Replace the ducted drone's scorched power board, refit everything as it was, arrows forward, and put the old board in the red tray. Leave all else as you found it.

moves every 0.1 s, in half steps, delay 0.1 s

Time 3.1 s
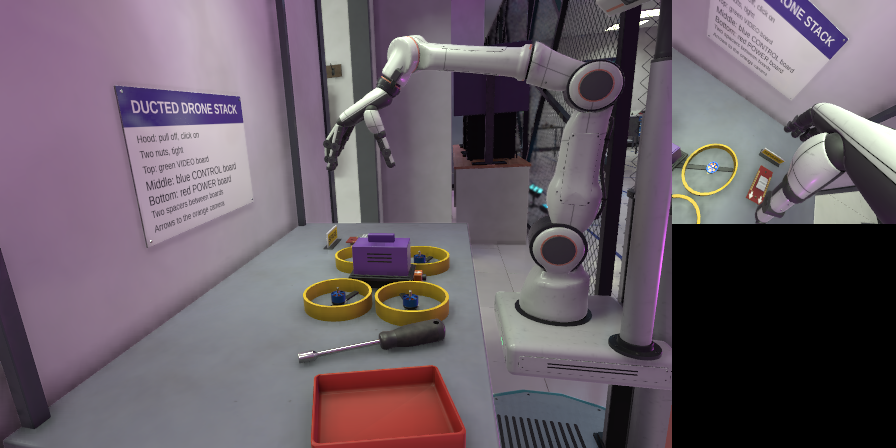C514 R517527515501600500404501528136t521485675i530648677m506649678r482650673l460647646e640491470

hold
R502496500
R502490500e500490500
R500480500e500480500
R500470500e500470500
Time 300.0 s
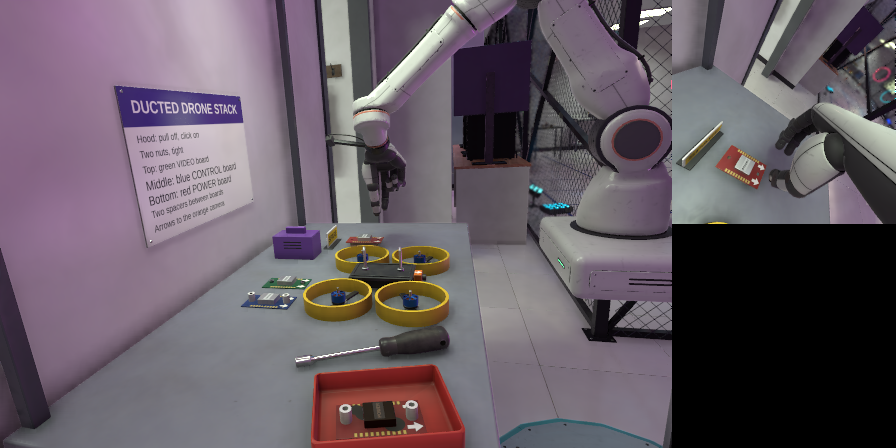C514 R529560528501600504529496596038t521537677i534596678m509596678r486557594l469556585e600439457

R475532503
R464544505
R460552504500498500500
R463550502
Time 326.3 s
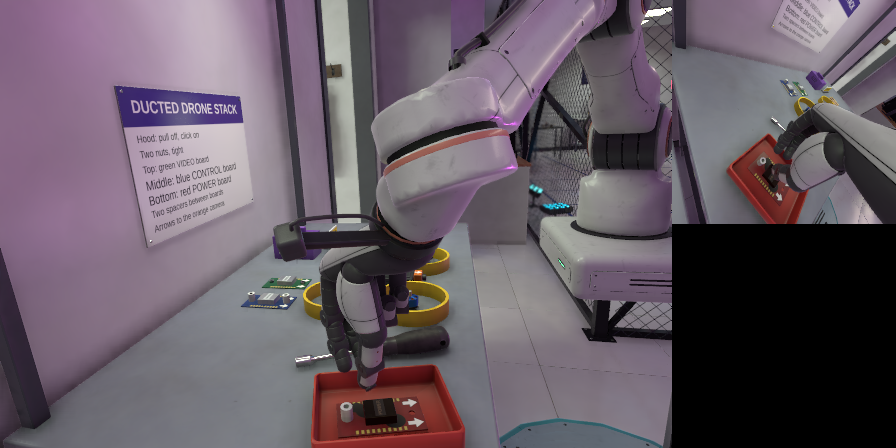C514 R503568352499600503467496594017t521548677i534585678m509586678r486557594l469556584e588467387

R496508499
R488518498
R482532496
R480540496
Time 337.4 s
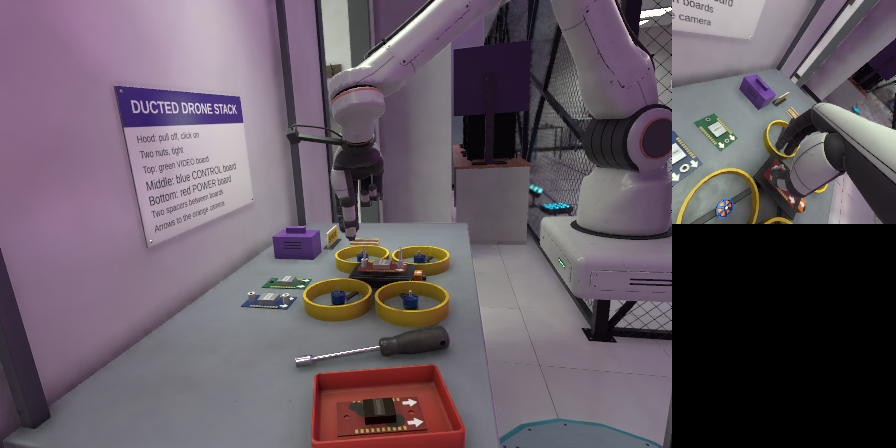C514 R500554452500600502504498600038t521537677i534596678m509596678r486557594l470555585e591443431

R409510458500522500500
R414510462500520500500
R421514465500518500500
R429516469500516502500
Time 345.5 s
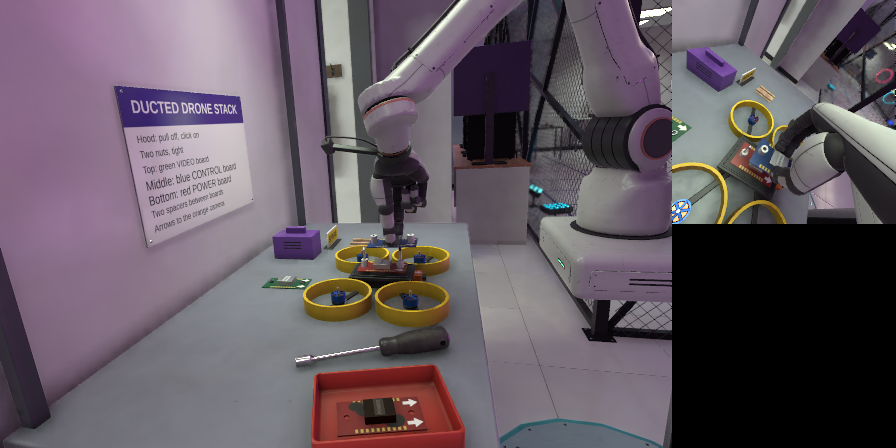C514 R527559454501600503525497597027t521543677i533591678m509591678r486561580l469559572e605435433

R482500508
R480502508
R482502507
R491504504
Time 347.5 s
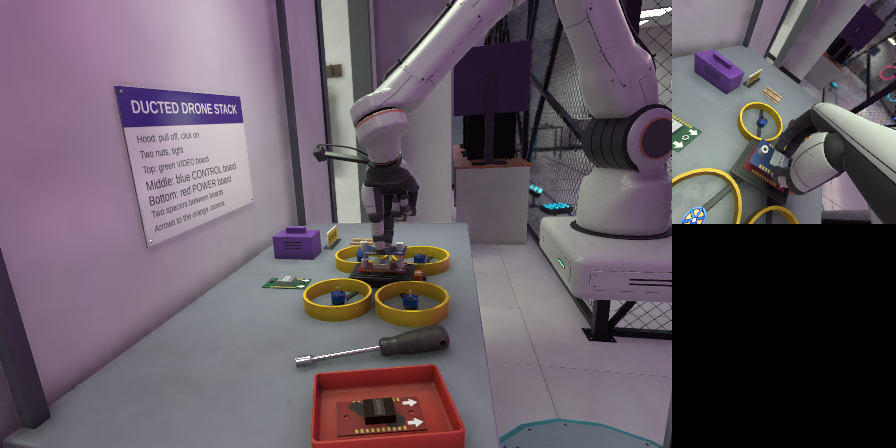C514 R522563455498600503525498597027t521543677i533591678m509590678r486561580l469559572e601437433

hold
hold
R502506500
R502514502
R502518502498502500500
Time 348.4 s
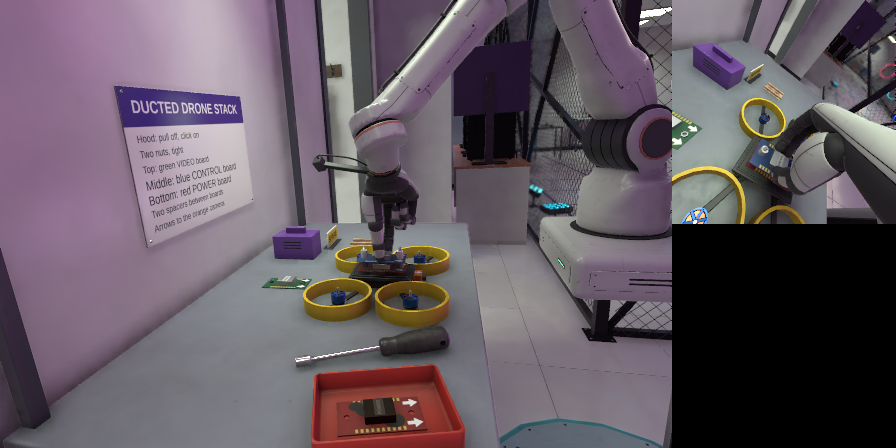C514 R522568456498600502526499597027t521543677i533590678m509590678r486561580l469559572e598439433

R502500500
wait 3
Rt500510498i500496499m500496499
R502498500t500503500i500499500m500499500
Rt500499500i500501500m500501500
Rt500499500i500501500m500501500
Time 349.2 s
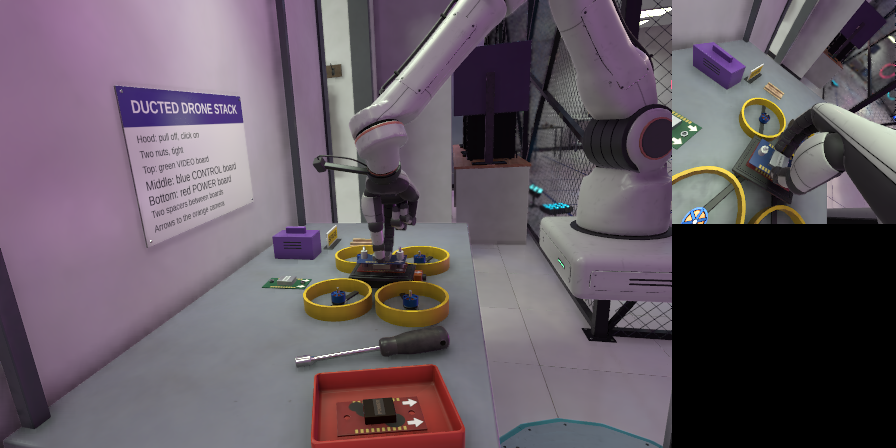C514 R522568455498600502526499597029t521541677i533592678m509592678r486561580l469559572e598439433

Rt500498500i500502500m500502500
Rt500498500i500503500m500502500
Rt500495500i500505500m500505500r500499502l500499502
Rt500496499i500503500m500504499r500496505
Ri500501500r500498508l500499506
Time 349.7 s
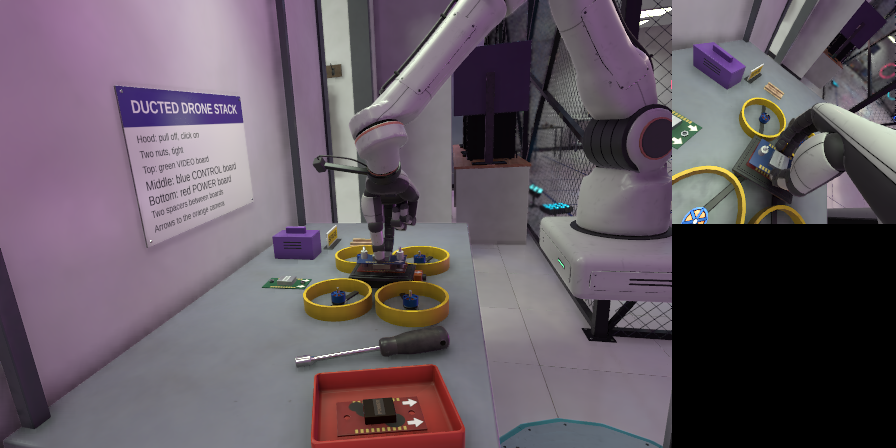C514 R522568455498600502526499597038t521537677i534596678m509596678r486559582l468558573e598439433

Rt501500500r500499506l502496506
R502492502r500500504l501498508
R502482502m500499500r500500503
R504468501r500500503l500501504
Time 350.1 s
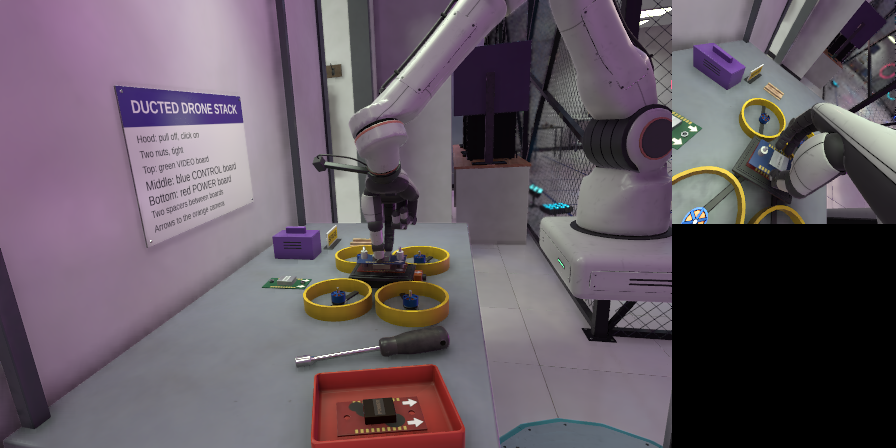C514 R522567456498600502526499597038t521537677i533596678m509597677r486558589l469556582e599438433

R504450501r500500503
R494442501r500500503l501500502
R479450504r500500503
R458468507500502498500
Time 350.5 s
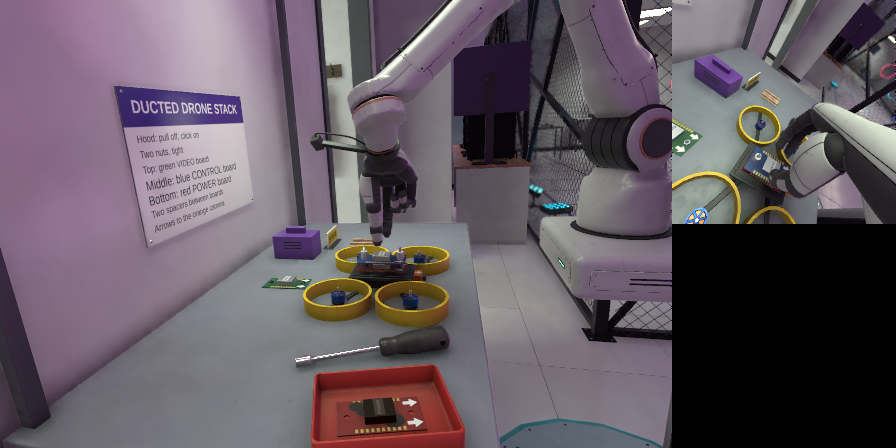C514 R520556456498600502526499597038t521537677i533596678m509596677r486558593l470556584e603436434

R430490512r500499501
R409504514500502498500
R401510514500502498500
R401508514
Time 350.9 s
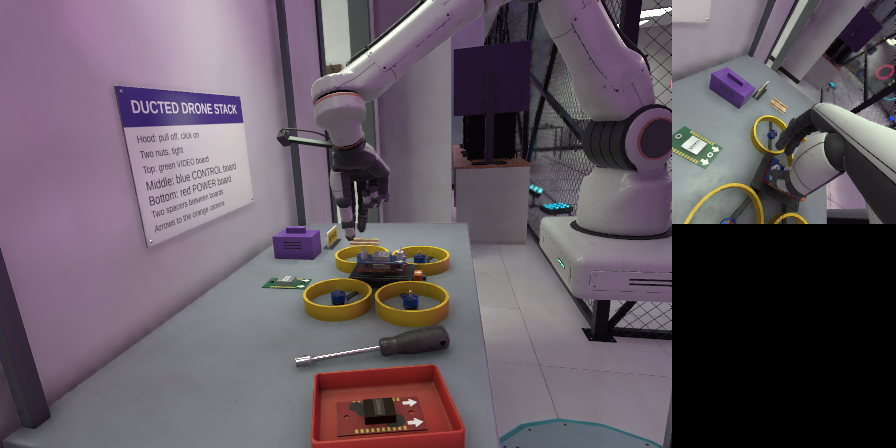C514 R502555458500600502528498596038t521537677i533596678m509596677r486557594l470556585e588444433

R403508515502502500500
R409510514
R418516511
R439520510500500502500
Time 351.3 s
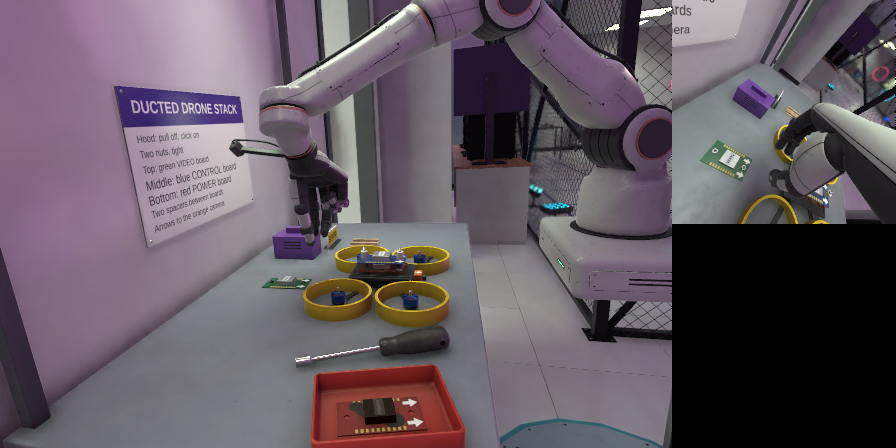C514 R482558461502600503529496596038t521537677i533596678m509596677r486557594l470556585e572459434

R466522505
R489518502
R500508502
hold
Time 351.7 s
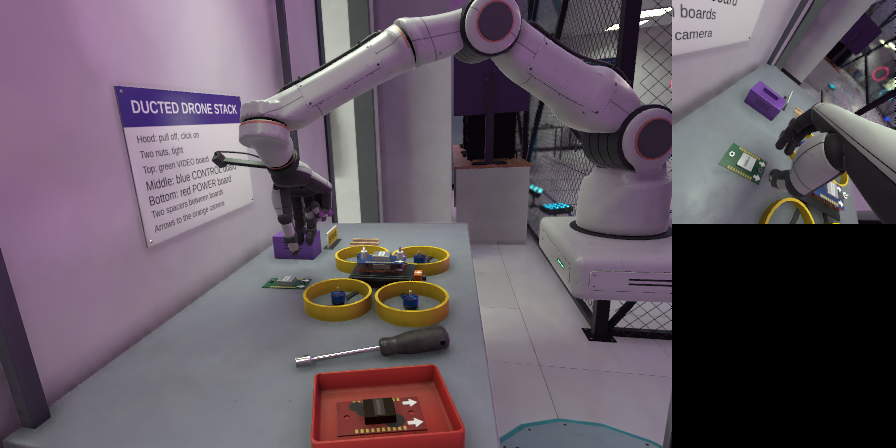C514 R477562462502600503529497596038t521537677i533596678m509596677r486557594l470556585e568464434

hold
R497506504
R489516506
R476534509500498500500
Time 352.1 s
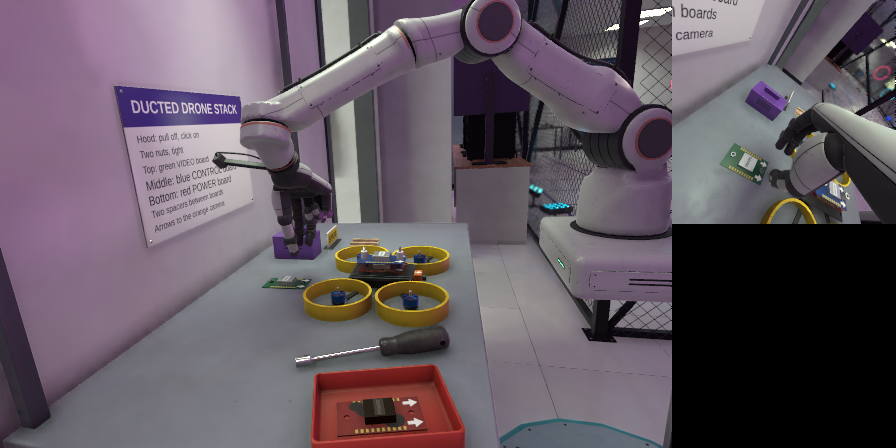C514 R476564462501600503529497596038t521537677i533596678m509596677r486557594l470556585e567466434

R467546513500496500500
R465554513500496502500
R469552512502496502500
R480548506
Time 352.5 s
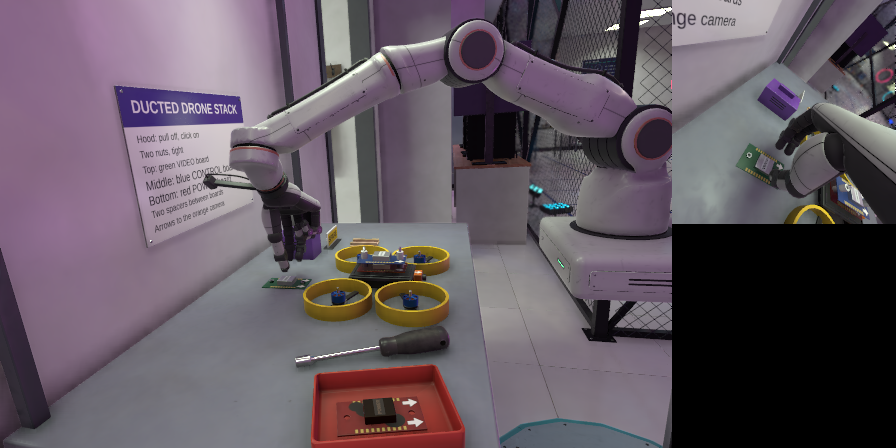C514 R468575465502600504527496596038t521537677i533596678m509596677r486557594l470556585e560477435

R493542505
R500528502
R502514500
R502506500
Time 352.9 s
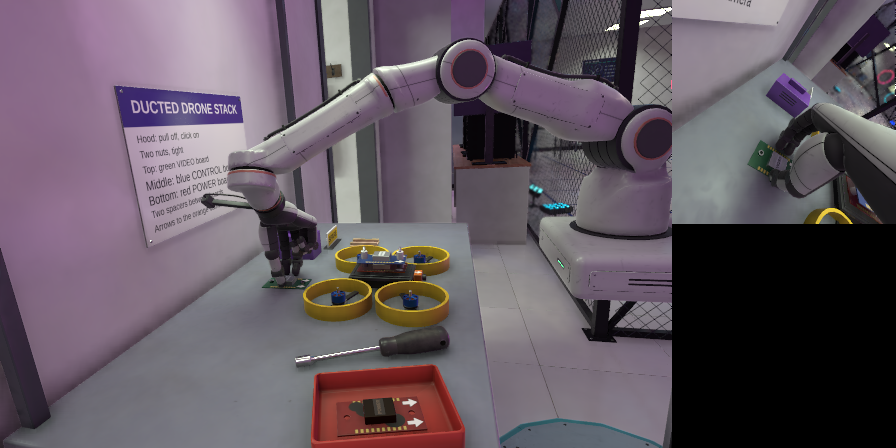C514 R467582465501600504526496596038t521537677i533596678m509596677r486557594l470556585e558482435

hold
hold
Rt500504499i500498500m500498500
Rt500506499i500496500m500496500
Ri500496500
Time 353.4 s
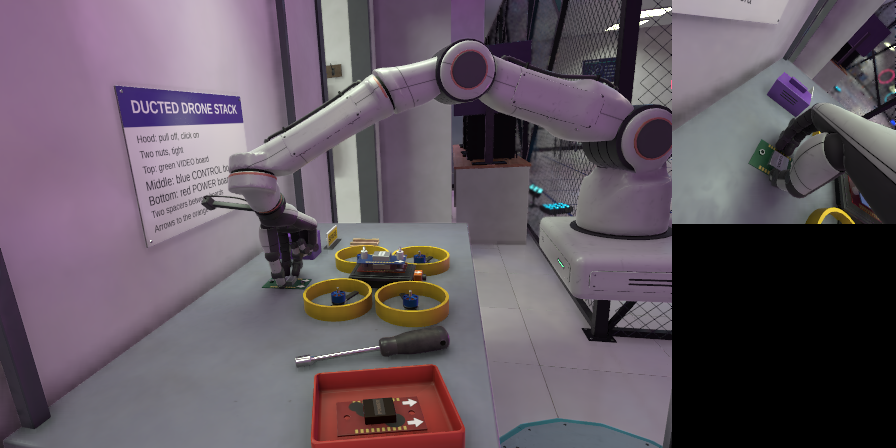C514 R466582465501600504526496596033t522540676i533594678m509594677r486557594l470556585e558482435

Rt500504500i500496500m500496500
Rt500498500i500495500m500496500
Rt500501500i500499500m499500500
Rt500505498i500499499m499499499r500501497l500500497
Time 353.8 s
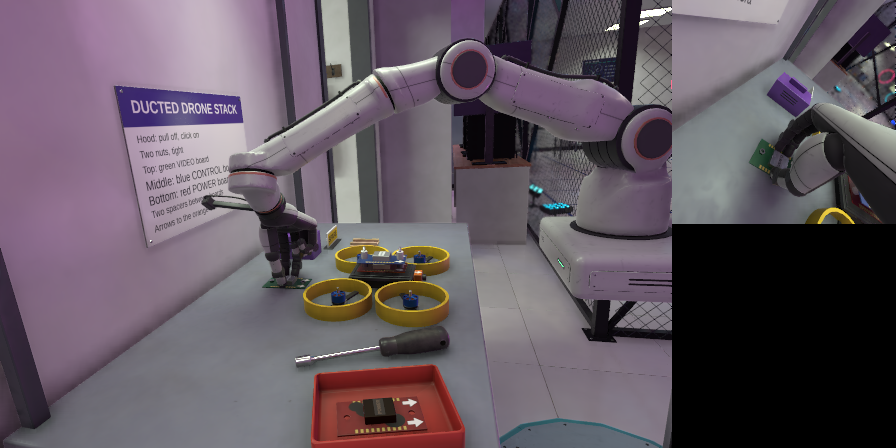C514 R466582465501600504526496596030t521540677i534590678m509591678r486557594l470556585e558482435

Rt501509498r500500496l501500496
Ri500498499m500497499r500500496
Ri499496499r500500496l501501496
Rt500505499m500496499r500500496
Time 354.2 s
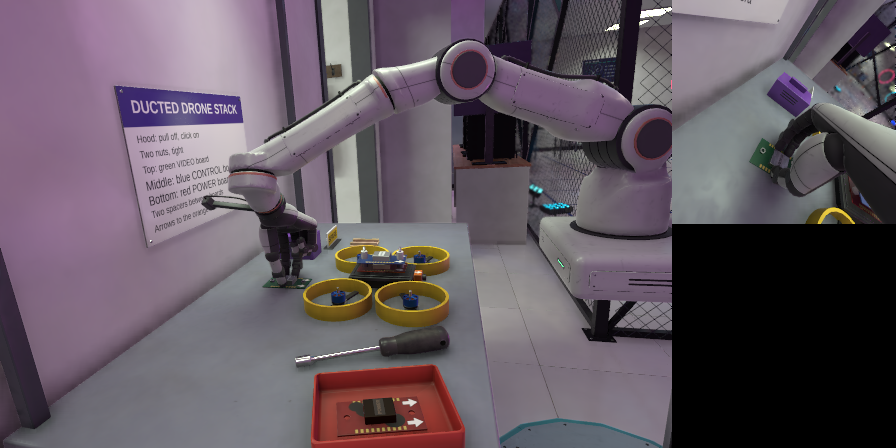C514 R466582465501600504526496596028t522543676i534592678m509592677r486557589l470556580e558482435

Rr500501496l501501497
Rr500501496l500501497
Rt501507499r500501496l500501497
R504490501t501508498i500496499r499501496l500501497
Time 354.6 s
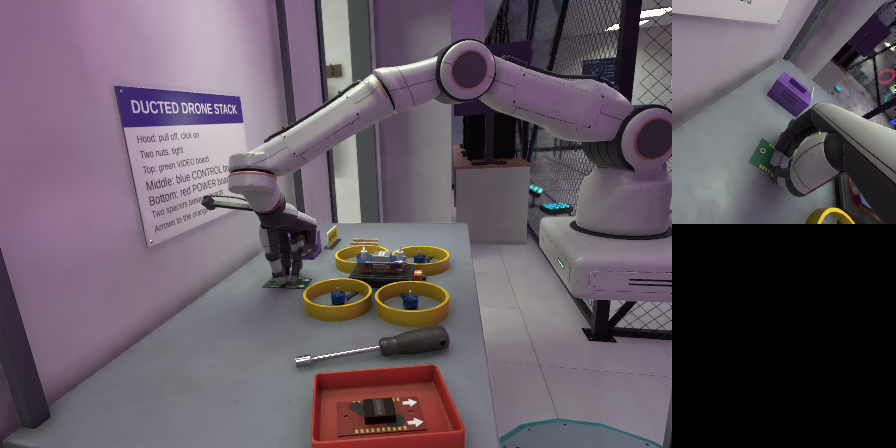C514 R466582465501600504526496596028t522542676i533591678m509591677r486558584l470558576e558482435

R504478501m500496499r499501497l500501497
R502458500t500509498r499501497
R502440500r500502498l500501498
R504418501
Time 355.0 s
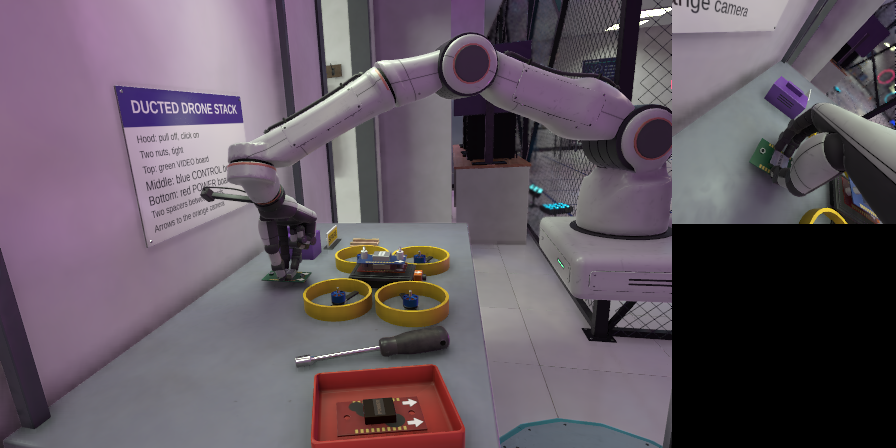C514 R466574465501600504526496596027t521543676i534591678m509591678r486559580l469559573e560478435

R510408500
R531414496r499502499
R559434492
R584460487
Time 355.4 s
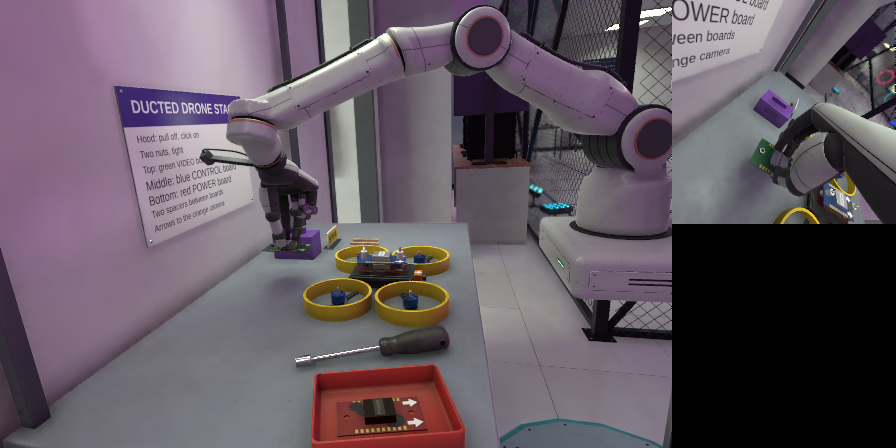C514 R473557464500600504526496596027t521543676i534591678m509591678r486561579l469560572e568465434

R597484484
R603498485
R601500484
R601500484498502498500
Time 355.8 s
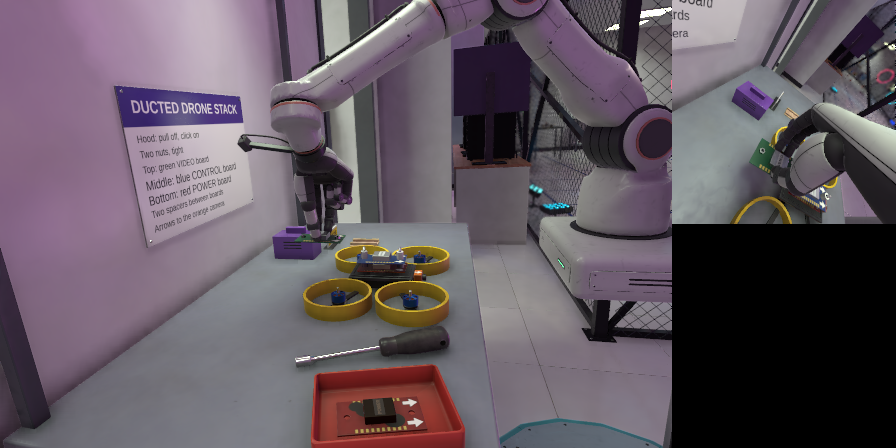C514 R494556460500600504526496597027t521543676i534591678m509591678r485561579l469560572e583448433

R604498483
R603498485
R599498484500502498500
R595502485
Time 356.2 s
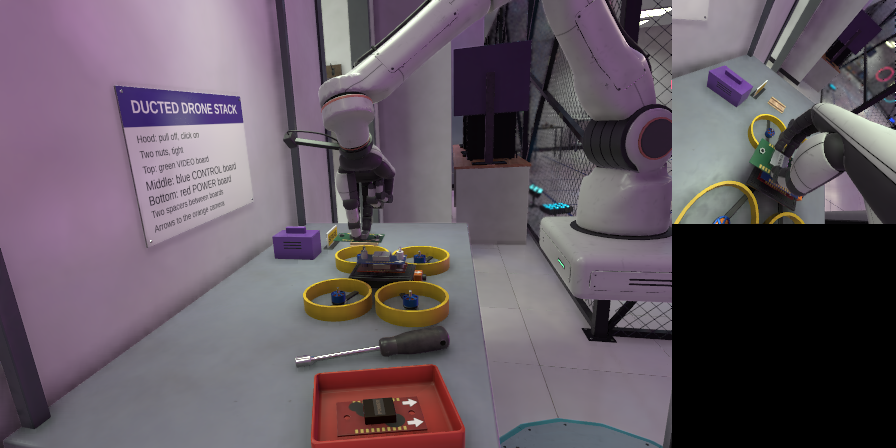C514 R516556456499600503527497596027t521543676i534591678m509591678r485561579l469560572e599438433

R580504488
R551512492
R525518497
R508514500
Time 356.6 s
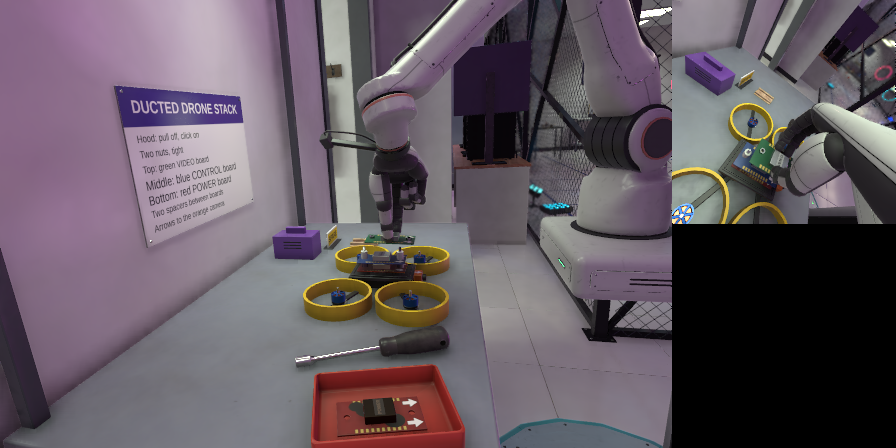C514 R528558454500600504527497596027t521543676i534591678m509591678r485561579l469560572e606435433

hold
hold
hold
R495498503
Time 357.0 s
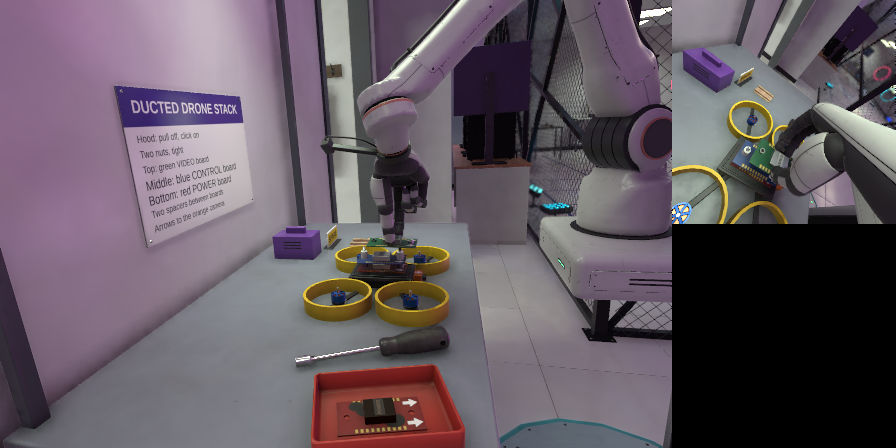C514 R528559454500600503527497596027t521543676i534591678m509591678r485561579l469560572e605435433

R487500505500498500500
R480500508
R480500508
R484502507t502508498
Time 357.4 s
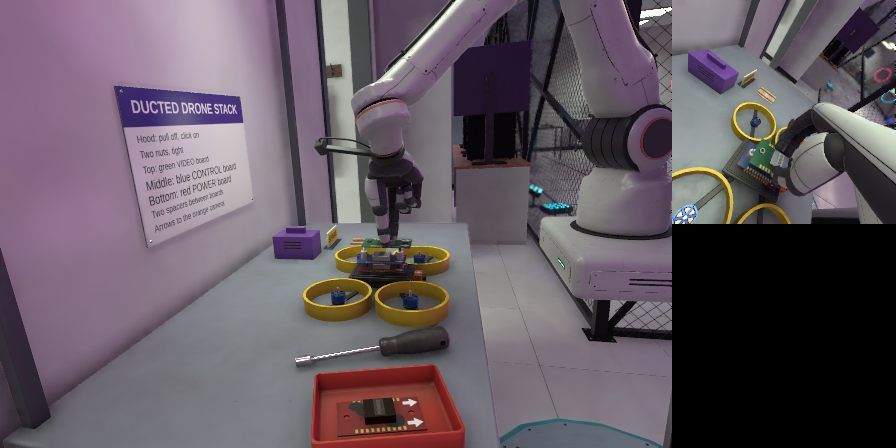C514 R524559455501600503526496596027t521543676i534591678m509591678r485561579l469560572e602436433

R491504504
R496504501
R500504500
R502504500
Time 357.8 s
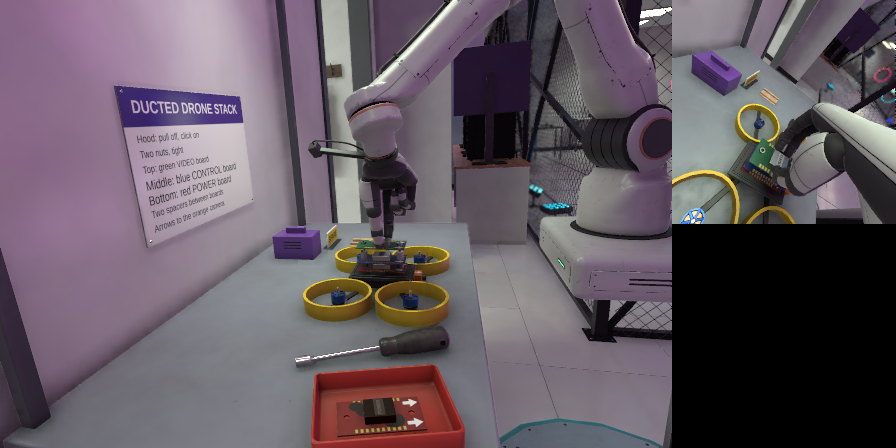C514 R522561455501600503526496596027t522543676i534591678m509591678r485561579l469560572e600437433

R504504503
hold
hold
hold
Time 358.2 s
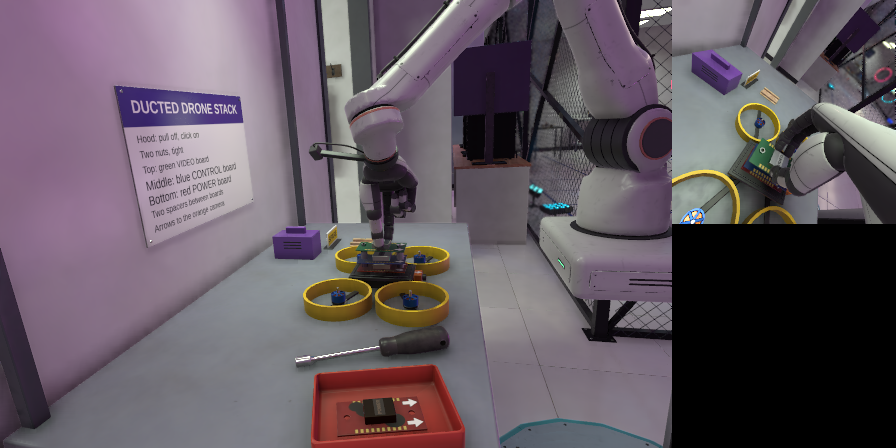C514 R522561455501600504526496596027t522543676i534591678m509591678r485561579l469560572e600437433

R502496500500496500500
hold
R504498501500496500500
R502500500500498500500t500509498
R502498500
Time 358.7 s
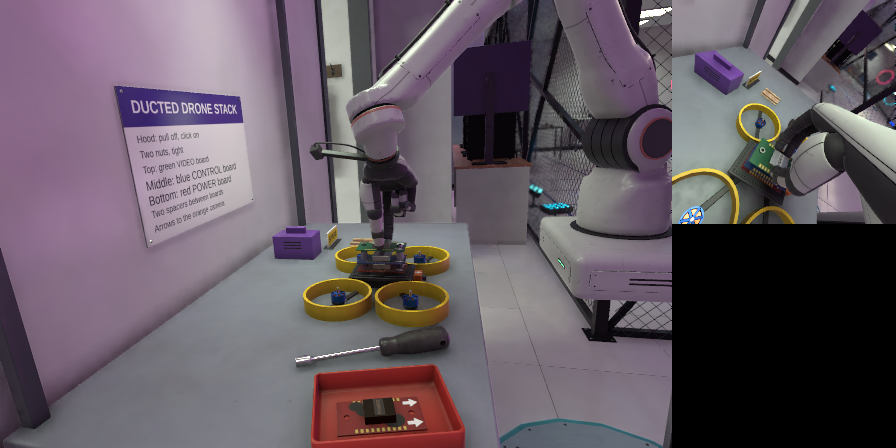C514 R523561455501600504524496597027t523543676i534591678m509591678r485561579l469560572e601437433

hold
hold
hold
R502500502498500500500
R501500504496500499500
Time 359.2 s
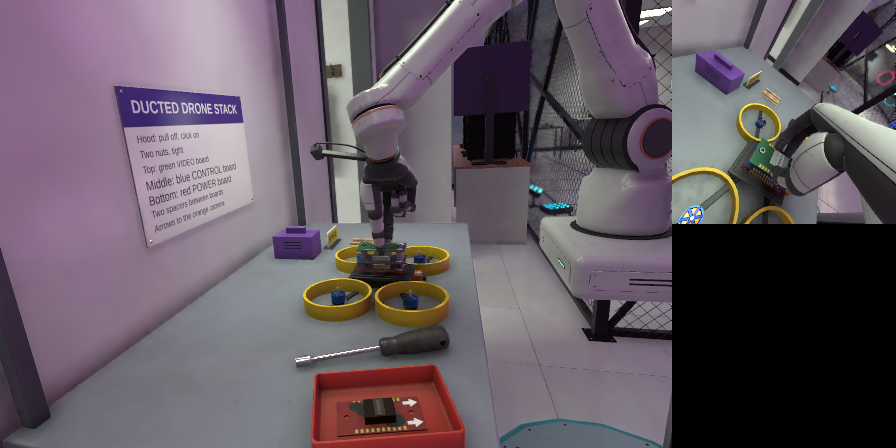C514 R522561455501600503524497597027t522543676i534591678m509591678r485561579l469560572e601437433

R502500502496500499500
R502500502
R502502502
R502502500
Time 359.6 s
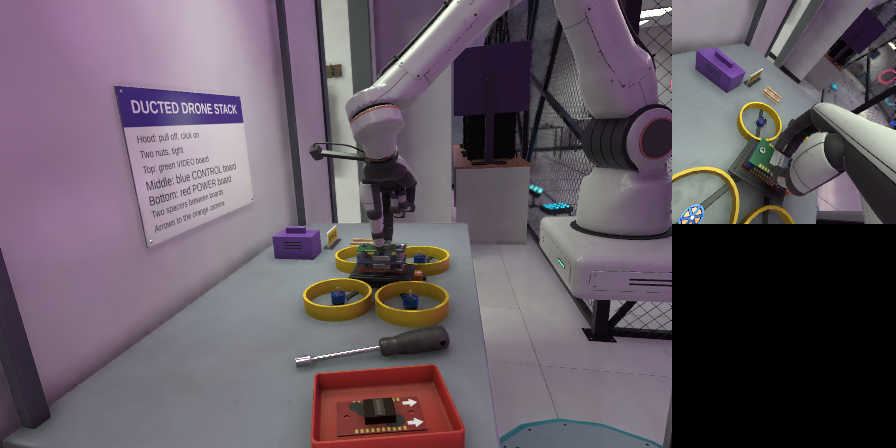C514 R522562455501600501524498597027t522543676i534591678m509591678r485561579l469560572e600437433

R504502501500502500500
R504502501500504500500
R502502502
R502502502
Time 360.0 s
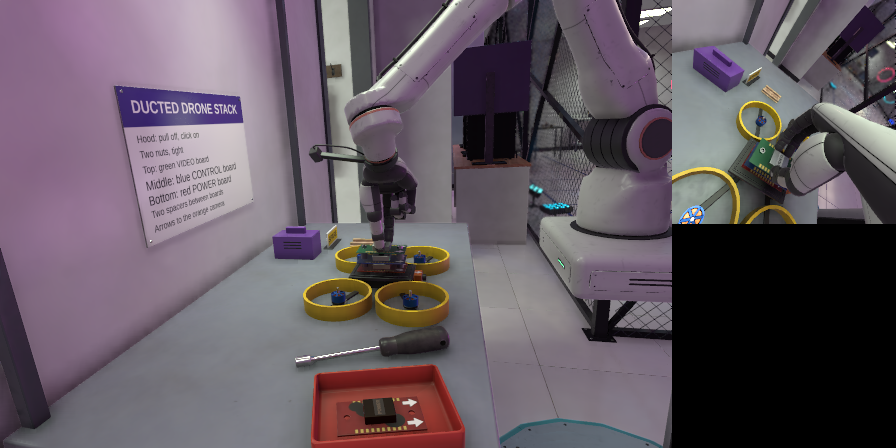C514 R522563455502600501526498597027t522543676i534591678m509591678r485561579l469560572e600437433

R502502500
R502502500
R502502500
hold
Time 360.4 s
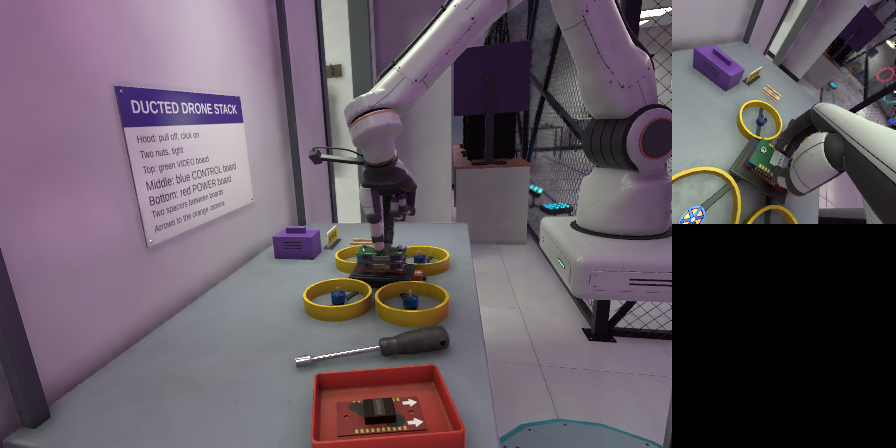C514 R522564455502600501526498597027t522543676i534591678m509591678r485561579l469560572e599438433

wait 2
Rt499506499i499497500m500497499
R502498502t500502500i500499500m500499500
Rt500499500i500501500m500501500
R502498500t500499500i500502500m500502500
Rt500498500i500502500m500502500
Rt500498500i500503500m500503500
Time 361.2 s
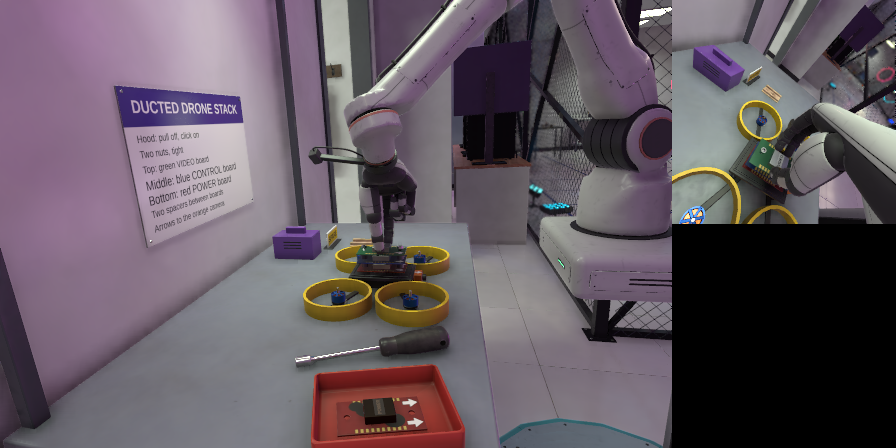C514 R522563455502600501526498597031t522541677i534593678m509593678r485561579l469560572e599438433

Rt500497500
Rm500503500r500499502l500499502
Rt500498500i500501500r500497509l501497507
Rr500498506l501498505
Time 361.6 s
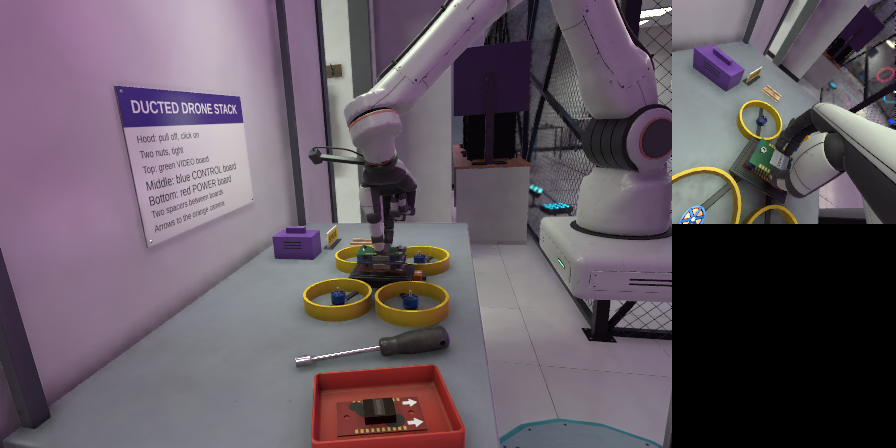C514 R522563455502600501526498597037t522538677i534595678m509596678r486559582l469558575e599438433

Rr501496506l501498508
Rr501497505l501499506
Rl501499506
Rr500500503l500500502
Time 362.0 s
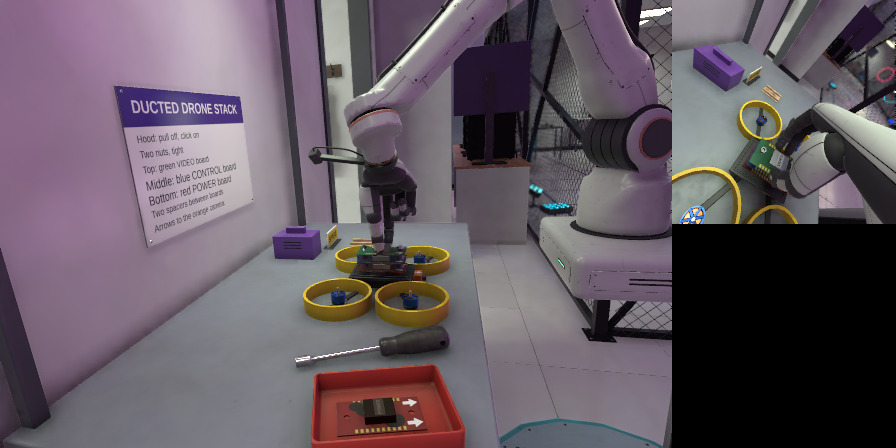C514 R522563455502600501526498597037t521537677i534596678m509596678r487555590l470556583e599438433

Rr499501502l500500501
R504496503
R504486503r500501502
R502472500500498500500t500497500i500503500m500502500r500501502
R501456494500492500500t500495500i500505500m500504500
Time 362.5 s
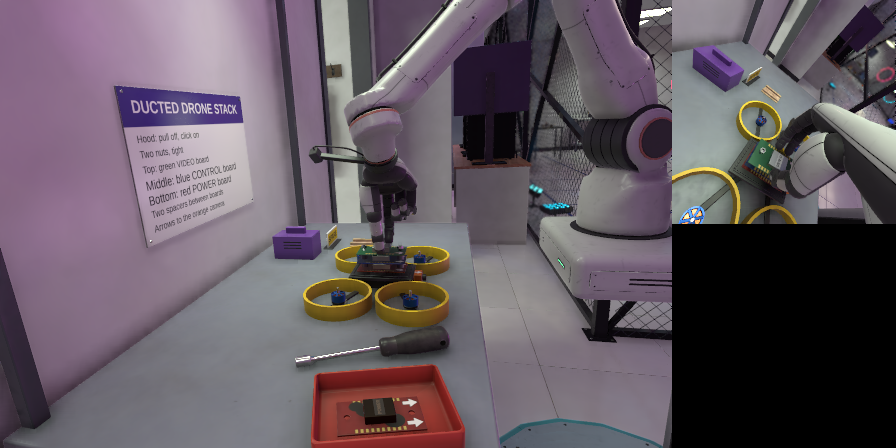C514 R522561455501600501525498597038t521537677i534596678m509596678r486556593l469556584e601437433

R500446488500484500500
R501454478500468500500
R499468467502452502500
R500476463502446502500
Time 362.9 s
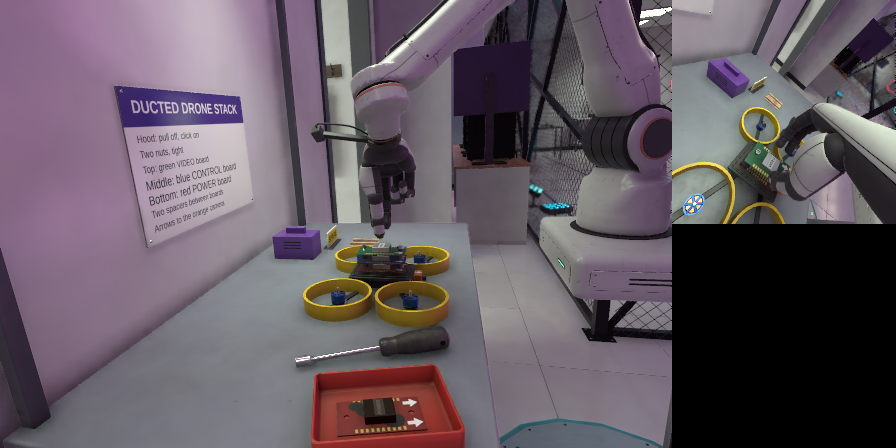C514 R522552452501600502507498600047t521533677i534600678m509600678r486557594l469556584e611433433

R500478463502446502500
R498478463502446502500
R498480463500444502500
R498482463500444502500
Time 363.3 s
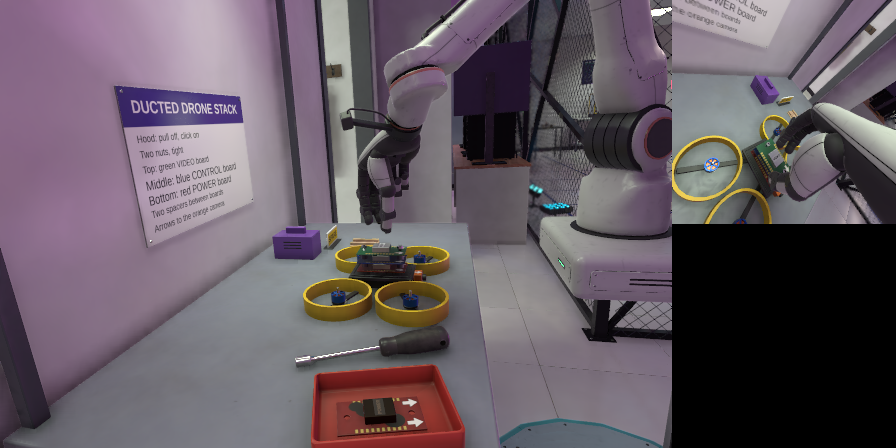C514 R521548443499600503465496594047t521532677i534601678m509600678r486557594l469556584e623429435

R497484465500446502500
R498484463500446502500
R498486463498444502500
R498488463498444500500
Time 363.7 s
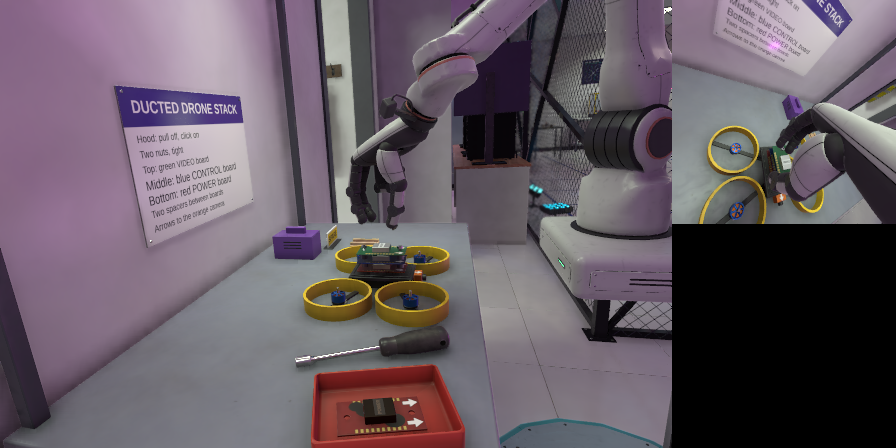C514 R520545434498600503430496571047t521532677i534601678m509600678r486557594l469556584e634428437

R497490465498446502500
R495492464498446502500
R497494467498444502500
R496496469498450502500
